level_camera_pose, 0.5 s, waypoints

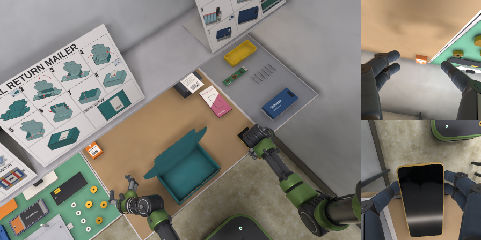R 322 1240 397, 7 99 -12, -78 -2 -63, 68, tips 0 -41 145, 12 43 146, -12 43 147. L -297 1172 221, -44 64 63, -76 11 -64, 69, tips 0 43 146, 12 -43 147, -12 -43 147. Base. Camera 2052, -4 91 41, 100 4 0
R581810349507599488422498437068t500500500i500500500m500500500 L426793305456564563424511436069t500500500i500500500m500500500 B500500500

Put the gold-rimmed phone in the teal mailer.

R576802348507599489430497429053t500528494i500475496m500476496 Li500501500
